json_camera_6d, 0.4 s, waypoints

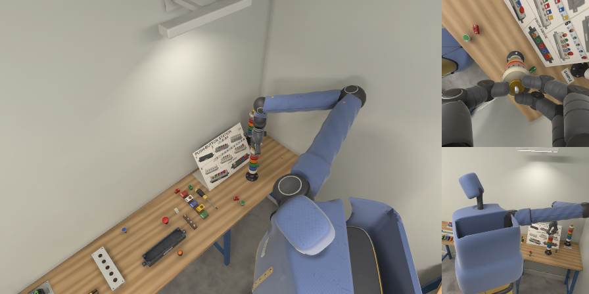R 217 15 1716, 0 66 75, -4 -75 66, 11, tips 0 -20 157, 15 19 159, -15 10 158. Base. Camera 2386, -1 -66 -75
{"arm": {"position": [0.217, 0.015, 1.716], "rotation": [-0.999, 0.033, -0.024, -0.041, -0.750, 0.660], "gripper": 0.011, "thumb": [0.000, -0.020, 0.157], "index": [0.015, 0.019, 0.159], "middle": [-0.015, 0.010, 0.158]}, "base": [0.000, 0.000, 0.000]}

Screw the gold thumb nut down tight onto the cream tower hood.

{"arm": {"position": [0.215, 0.014, 1.716], "rotation": [-0.766, 0.487, -0.420, -0.643, -0.571, 0.510], "gripper": 0.025, "thumb": [0.000, -0.026, 0.157], "index": [0.015, 0.027, 0.159], "middle": [-0.015, 0.023, 0.158]}, "base": [0.000, 0.000, 0.000]}
